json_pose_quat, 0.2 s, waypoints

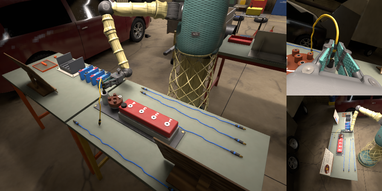R 736 -500 172, 97 -24 6, -24 -97 0, 13. Camera 1478 140 815, -71 -33 -63, -40 92 -4
{"arm": {"position": [0.736, -0.500, 0.172], "rotation": [0.089, 0.682, -0.081, 0.721], "gripper": 0.013}}

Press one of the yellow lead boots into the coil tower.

{"arm": {"position": [0.737, -0.499, 0.169], "rotation": [0.088, 0.684, -0.081, 0.719], "gripper": 0.000}}
